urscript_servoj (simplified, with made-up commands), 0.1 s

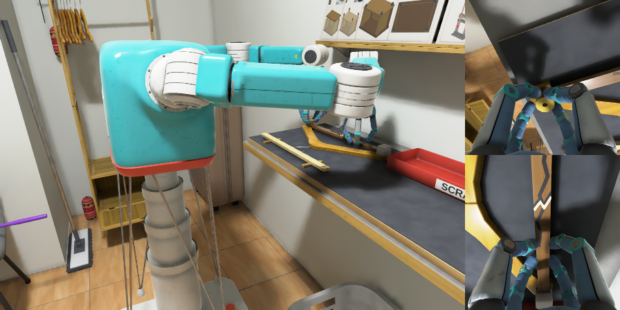R joints 76 45 -62 81 -98 93 -88, 543 -208 41, 2 0 -100, 75 -67 1, 22, tips 0 -17 122, 19 0 122, 0 19 122, -17 0 122. L joints 91 16 -71 58 -93 90 -2, 537 9 51, 0 0 -100, 49 -87 0, 23, tips 0 12 118, 12 0 119, 0 -24 124, -27 0 125. Torso joints 382. Base. Camera -103 -923 366, 32 87 -37, 93 -36 -5
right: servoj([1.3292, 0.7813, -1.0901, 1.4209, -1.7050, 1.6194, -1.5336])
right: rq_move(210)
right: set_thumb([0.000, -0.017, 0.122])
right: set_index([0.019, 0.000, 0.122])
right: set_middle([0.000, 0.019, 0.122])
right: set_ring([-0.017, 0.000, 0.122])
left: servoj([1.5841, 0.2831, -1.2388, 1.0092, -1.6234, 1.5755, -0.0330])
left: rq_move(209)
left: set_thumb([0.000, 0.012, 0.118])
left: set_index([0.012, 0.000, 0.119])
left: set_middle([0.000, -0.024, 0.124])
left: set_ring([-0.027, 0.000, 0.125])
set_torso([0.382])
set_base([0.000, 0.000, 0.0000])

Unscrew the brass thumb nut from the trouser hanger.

right: servoj([1.3293, 0.7817, -1.0896, 1.4199, -1.7057, 1.6194, -1.5269])
right: rq_move(241)
right: set_thumb([-0.001, -0.001, 0.114])
right: set_index([0.000, 0.000, 0.112])
right: set_middle([-0.006, -0.003, 0.110])
right: set_ring([0.002, 0.000, 0.113])
left: servoj([1.5900, 0.2860, -1.2493, 1.0113, -1.6110, 1.5709, -0.5469])
left: rq_move(211)
left: set_thumb([0.000, 0.011, 0.118])
left: set_middle([0.000, -0.025, 0.124])
left: set_ring([-0.026, 0.000, 0.125])
